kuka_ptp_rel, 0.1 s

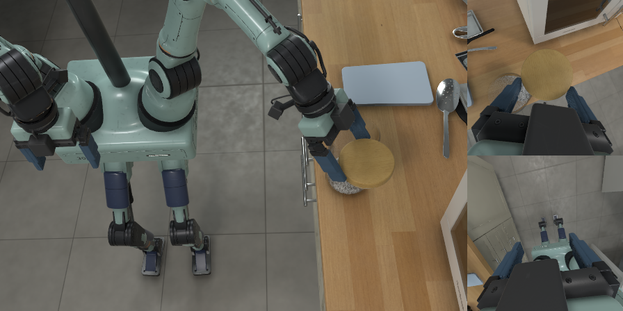R joints -52 23 -4 64 -19 102 44, 295 34 257, 0 0 -100, 0 -100 0, 94. L joints 36 -9 4 88 -28 55 31, 277 548 211, 27 45 -85, 86 -51 0, 92. Torso joints 278. Camera 818 424 1021, -56 -9 -82, -2 100 -10

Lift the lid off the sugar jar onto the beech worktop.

R: PTP_REL {A1 -0.02, A2 -0.04, A3 0.01, A4 0.05, A5 -0.01, A6 -0.01, A7 0.03}
L: PTP_REL {A1 -0.66, A2 2.99, A3 0.87, A4 -2.09, A5 -1.76, A6 0.02, A7 2.04}
L: GRIP(84.0)
